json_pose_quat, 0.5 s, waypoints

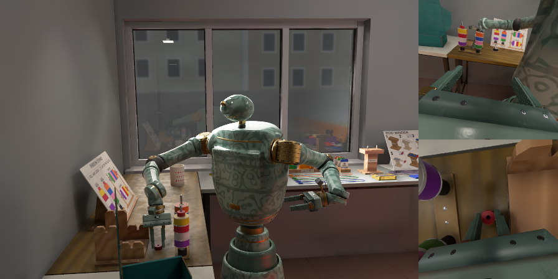R 603 -51 831, 22 28 -94, 79 -61 0, 28. L 148 285 943, 62 -77 -15, -78 -63 -4, 110. Base. Camera 1376 880 1419, -75 -64 -14, -65 76 -2
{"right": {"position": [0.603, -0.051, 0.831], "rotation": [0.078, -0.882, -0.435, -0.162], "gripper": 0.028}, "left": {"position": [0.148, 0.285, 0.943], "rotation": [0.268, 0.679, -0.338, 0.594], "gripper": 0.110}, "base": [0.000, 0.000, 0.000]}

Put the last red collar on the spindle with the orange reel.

{"right": {"position": [0.586, -0.093, 0.978], "rotation": [0.072, -0.899, -0.399, -0.164], "gripper": 0.023}}
